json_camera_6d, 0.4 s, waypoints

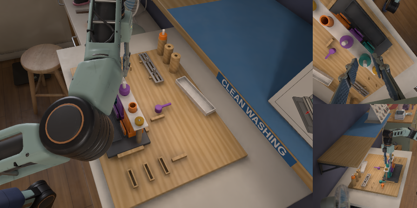R -125 -111 716, -7 62 78, -100 -10 -2, 41. Base. Camera 671, 8 -62 -78
{"arm": {"position": [-0.125, -0.111, 0.716], "rotation": [-0.065, 0.777, -0.626, -0.995, -0.097, -0.017], "gripper": 0.041}, "base": [0.000, 0.000, 0.000]}

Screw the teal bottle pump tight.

{"arm": {"position": [-0.125, -0.112, 0.716], "rotation": [-0.347, 0.716, -0.605, -0.935, -0.315, 0.164], "gripper": 0.025}, "base": [0.000, 0.000, 0.000]}
